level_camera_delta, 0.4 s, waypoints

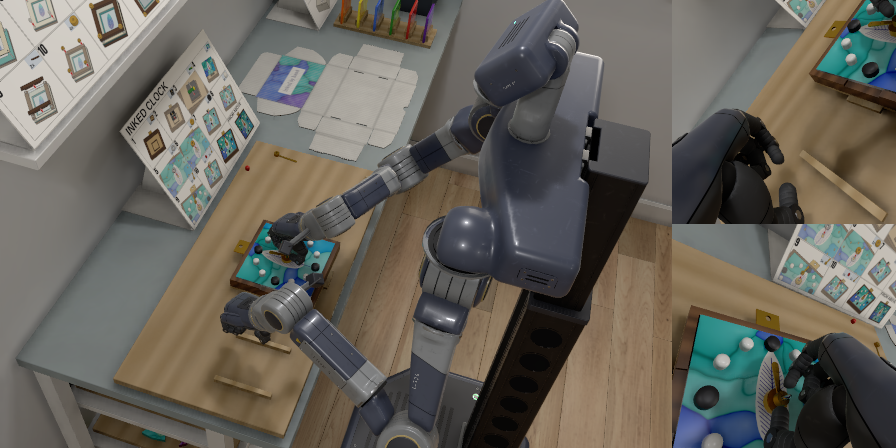R -30 1265 1049, 0 100 0, -71 0 70, 11, tips 17 29 106, 18 65 108, 7 45 69, -10 42 61, -22 40 56. L -93 1237 826, 0 100 0, 73 0 -68, 11, tips 17 -29 107, 18 -65 108, 6 -44 74, -10 -40 66, -21 -39 60. Base. Camera 1330, 5 74 67, 100 -6 0

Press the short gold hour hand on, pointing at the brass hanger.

R500493500500500500499t500500500i499500500m500499505r500500504l500499504 L500500500500500500499t500500500i500500500m499500500r500500500l500499500 B500500500
